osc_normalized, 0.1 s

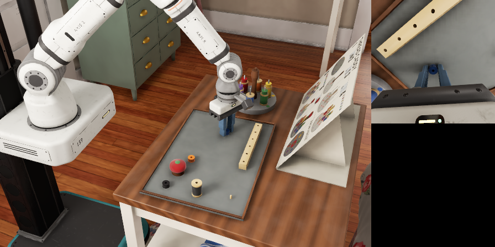R 567 185 800, 0 0 -100, -49 -87 1, 22. Base. Camera 842 -811 1595, -31 74 -60, 93 36 -3

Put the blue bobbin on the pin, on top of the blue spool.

[0.000, 0.000, 0.000, 0.000, 0.000, 0.000, 0.74, 0.000, 0.000, 0.000]
